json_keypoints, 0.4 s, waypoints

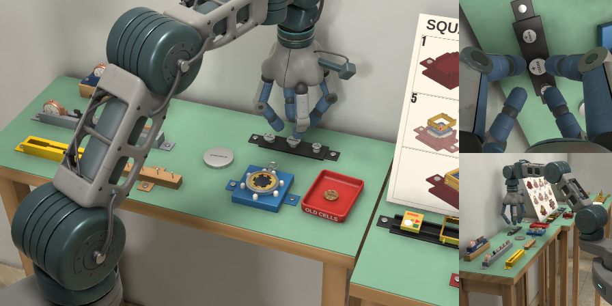R 480 -473 58, 0 0 -100, -9 100 0, 36, tips 0 -27 158, 27 0 158, 0 27 158, -28 0 157. Camera -573 -354 847, 78 0 -63, -4 -100 -5
{"arm": {"points": [480.5, -473.8, 178.3, 482.6, -501.2, 58.2, 477.6, -445.8, 58.3], "thumb": [0.0, -27.3, 157.7], "index": [27.2, 0.0, 157.6], "middle": [0.0, 27.3, 157.7], "ring": [-27.7, 0.0, 157.2]}}

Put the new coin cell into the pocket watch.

{"arm": {"points": [479.9, -473.8, 174.3, 482.3, -500.0, 54.2, 477.5, -447.2, 54.3], "thumb": [0.0, -21.8, 157.6], "index": [21.7, 0.0, 157.6], "middle": [0.0, 21.9, 157.7], "ring": [-22.2, 0.0, 157.2]}}
